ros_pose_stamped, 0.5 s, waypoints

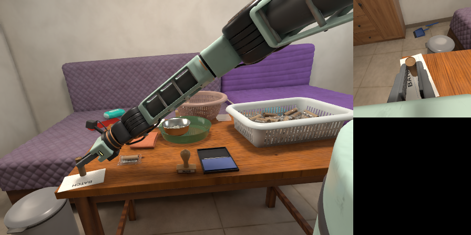R 495 547 56, -8 86 -50, 100 9 0, 17. Camera -1 241 359, 94 -2 -33, -4 -100 -8
pose: {position: {x: 0.4953, y: 0.5471, z: 0.0561}, orientation: {x: -0.586, y: -0.639, z: -0.337, w: 0.368}}
gripper: {position: 0.0171}

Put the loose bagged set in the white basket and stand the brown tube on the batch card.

pose: {position: {x: 0.4953, y: 0.5469, z: 0.0451}, orientation: {x: -0.584, y: -0.639, z: -0.339, w: 0.369}}
gripper: {position: 0.0000}
